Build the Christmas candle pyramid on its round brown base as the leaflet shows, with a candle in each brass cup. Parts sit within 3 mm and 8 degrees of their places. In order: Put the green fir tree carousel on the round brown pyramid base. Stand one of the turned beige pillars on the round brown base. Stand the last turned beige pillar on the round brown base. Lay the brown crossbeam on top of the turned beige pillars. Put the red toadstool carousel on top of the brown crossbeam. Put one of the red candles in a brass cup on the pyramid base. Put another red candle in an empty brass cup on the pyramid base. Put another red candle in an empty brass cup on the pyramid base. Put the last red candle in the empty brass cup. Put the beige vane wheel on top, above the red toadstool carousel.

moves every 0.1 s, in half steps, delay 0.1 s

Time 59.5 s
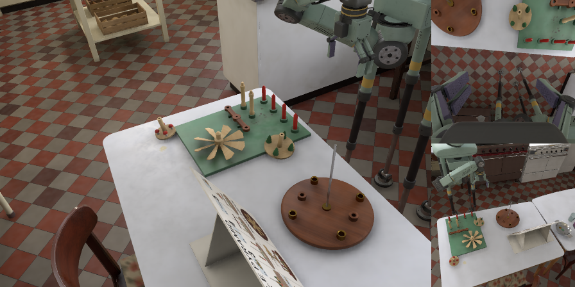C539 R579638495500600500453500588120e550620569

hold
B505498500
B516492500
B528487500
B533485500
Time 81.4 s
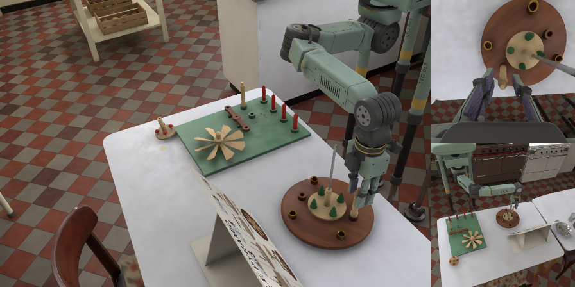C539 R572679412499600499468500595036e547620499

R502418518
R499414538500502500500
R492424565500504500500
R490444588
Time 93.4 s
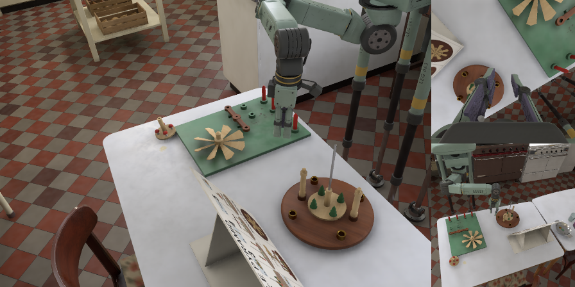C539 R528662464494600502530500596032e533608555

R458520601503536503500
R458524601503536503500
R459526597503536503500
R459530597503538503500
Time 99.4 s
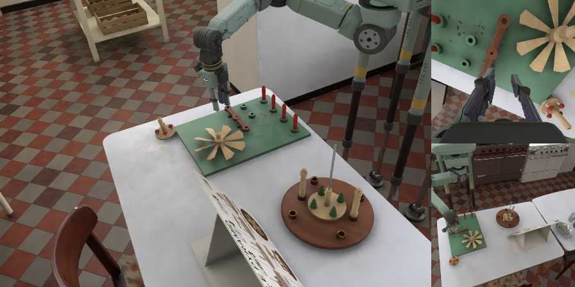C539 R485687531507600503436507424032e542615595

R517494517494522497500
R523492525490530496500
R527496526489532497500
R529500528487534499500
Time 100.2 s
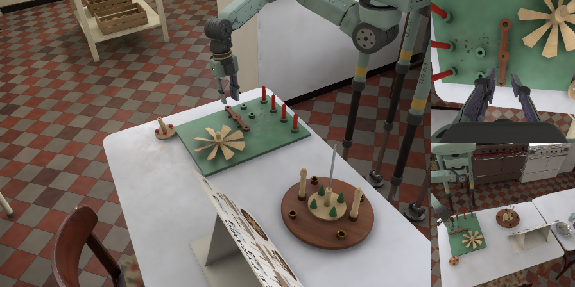C539 R494688540507599486410500456032e554614611

hold
R501500499500500500500
hold
R500500500
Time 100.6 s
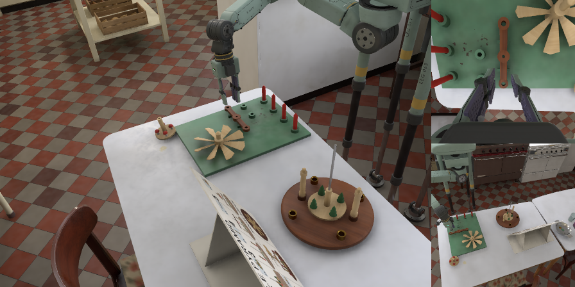C539 R494689540507599485410500457032e554614611

R500504500
R500520497503500500500
R500538494504498501500
R501544496
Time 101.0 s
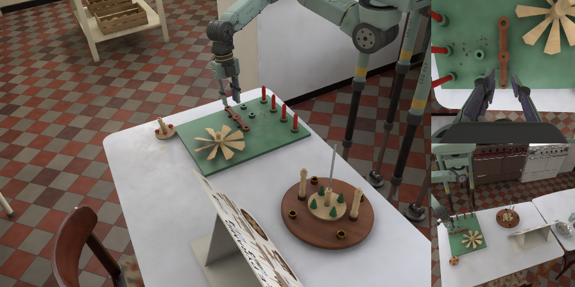C539 R494692540507599487410500457032e553616610

R501542496
R503532497
R501522499
hold
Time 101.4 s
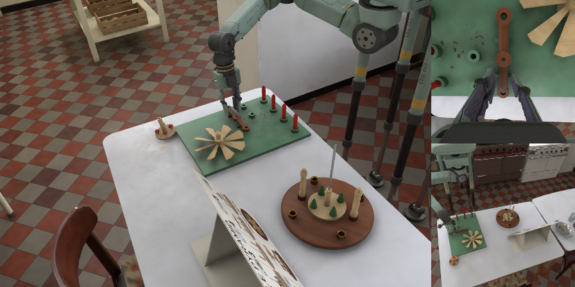C539 R494700539506599487410500456032e552619610

hold
R500500500500500500476
hold
hold
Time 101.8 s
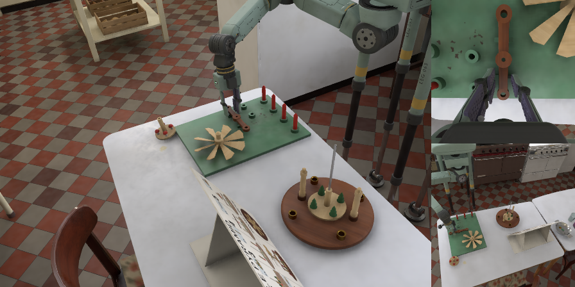C539 R494700539506599487410500456030e552619610

hold
hold
hold
hold
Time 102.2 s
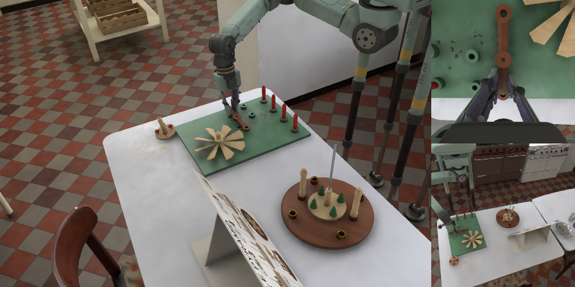C539 R494700539506599487410500456018e552619610

hold
hold
hold
R501470496500498500500
R504438490500496500500
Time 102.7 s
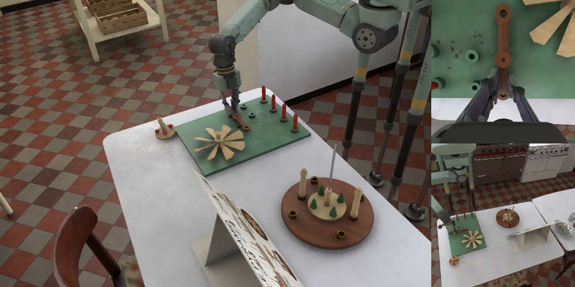C539 R494700539506599487410500456017e552618610

R514420472500492500500
R525420452500490500500e494484486
R530422435500488500500e484498482
R533430429499490499500e480496475
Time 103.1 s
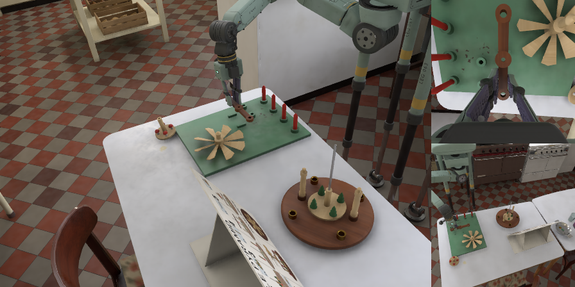C539 R499681530506599488414499450017e552613607

R533440429499490499500e474506472
R529450436500490500500e476504471
R516472463e486500480
R507488484
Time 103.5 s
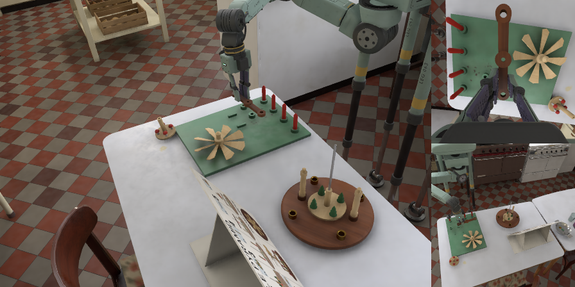C539 R505671517507599488417499444017e547613602

R501500499
hold
hold
hold
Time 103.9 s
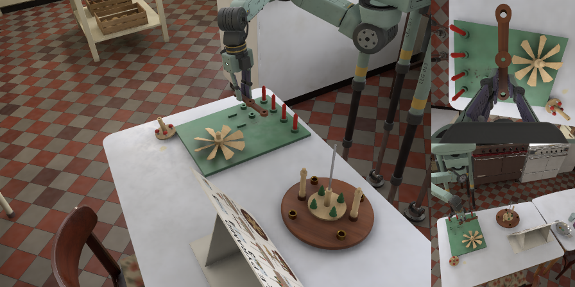C539 R505671517507599488417500445017e547613602

R511482477500496500500
R525464449500492500500e480498469
R534452427500490500500e467504454
R538448417501490499500e468490441
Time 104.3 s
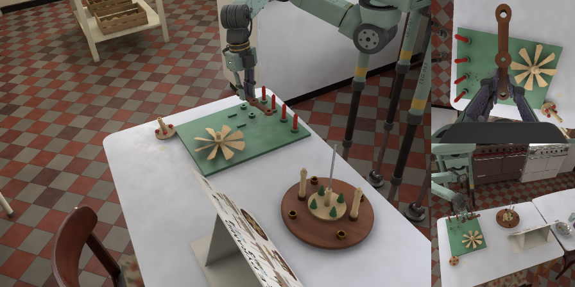C539 R511663506508599488420499440017e544613596

R541446412500488500500e474476432
R541448409500488500500e475476428
R543450407499488499500e468498424
R543452407500488500500e471500418
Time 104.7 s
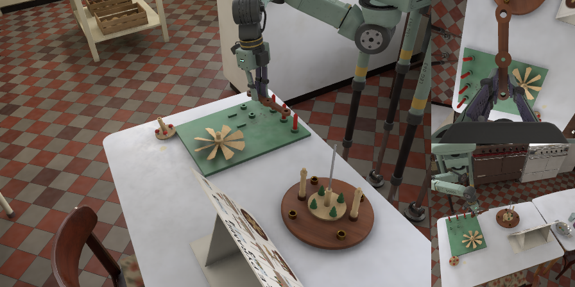C539 R520652487509599490426500433017e538609580

R544456409500488500500
R544454406500488500500
R543458407499490501500
R545462405497490500500
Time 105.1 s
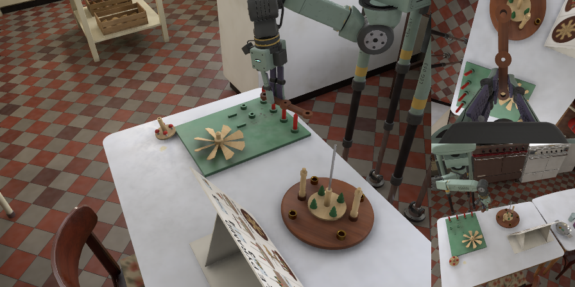C539 R528643469510599491431500428017e535604561

R545466405499488499500
R544468403500488500500
R545472402499488501500
R548478402499488501500e517496399
